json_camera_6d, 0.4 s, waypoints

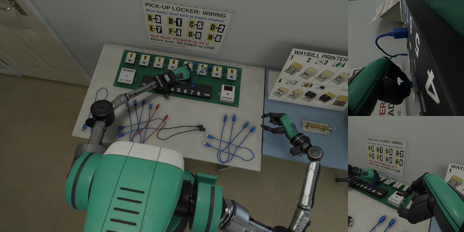R 397 24 877, -58 -7 81, 2 -100 -7, 12, tips 15 28 125, 15 66 126, 7 43 74, -10 40 66, -21 39 59. L 72 -274 1170, 23 -60 77, -97 -7 23, 0, tips 10 -39 123, 15 -62 127, 6 -45 62, -10 -43 56, -22 -42 51. Base. Camera 1061, 0 -32 -95
{"right": {"position": [0.397, 0.024, 0.877], "rotation": [-0.813, 0.024, -0.582, 0.024, -0.997, -0.074], "gripper": 0.012, "thumb": [0.015, 0.028, 0.125], "index": [0.015, 0.066, 0.126], "middle": [0.007, 0.043, 0.074], "ring": [-0.010, 0.040, 0.066], "little": [-0.021, 0.039, 0.059]}, "left": {"position": [0.072, -0.274, 1.170], "rotation": [0.088, 0.797, 0.598, -0.970, -0.069, 0.234], "gripper": 0.000, "thumb": [0.010, -0.039, 0.123], "index": [0.015, -0.062, 0.127], "middle": [0.006, -0.045, 0.062], "ring": [-0.010, -0.043, 0.056], "little": [-0.022, -0.042, 0.051]}, "base": [0.000, 0.000, 0.000]}

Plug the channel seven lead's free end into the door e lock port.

{"right": {"position": [0.396, 0.022, 0.878], "rotation": [-0.813, 0.025, -0.581, 0.022, -0.997, -0.073], "gripper": 0.012, "thumb": [0.015, 0.028, 0.125], "index": [0.015, 0.067, 0.126], "middle": [0.007, 0.043, 0.074], "ring": [-0.010, 0.040, 0.065], "little": [-0.021, 0.039, 0.059]}, "left": {"position": [0.073, -0.275, 1.173], "rotation": [0.079, 0.804, 0.589, -0.975, -0.062, 0.215], "gripper": 0.000, "thumb": [0.020, -0.068, 0.109], "index": [0.023, -0.024, 0.108], "middle": [0.006, -0.045, 0.063], "ring": [-0.010, -0.043, 0.056], "little": [-0.021, -0.041, 0.052]}, "base": [0.000, 0.000, 0.000]}
